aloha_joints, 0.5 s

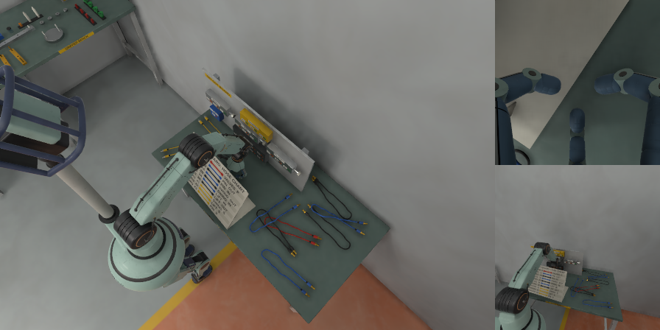R joints -2 56 84 2 52 5, 484 30 794, -30 2 -95, 95 -8 -30, 40, tips 0 -28 132, 25 14 132, -25 14 132. Torso joints 304. Base. Camera 117 -507 2278, 28 32 -90, 71 -70 -2
[-0.042, 0.977, 1.463, 0.037, 0.904, 0.093, 0.28, 0.000, -0.028, 0.132, 0.025, 0.014, 0.132, -0.025, 0.014, 0.132, 0.304, 0.000, 0.000, 0.000]

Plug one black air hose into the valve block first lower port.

[-0.042, 1.026, 1.445, 0.039, 0.871, 0.092, 0.28, 0.000, -0.028, 0.132, 0.025, 0.014, 0.132, -0.025, 0.014, 0.132, 0.304, 0.000, 0.000, 0.000]
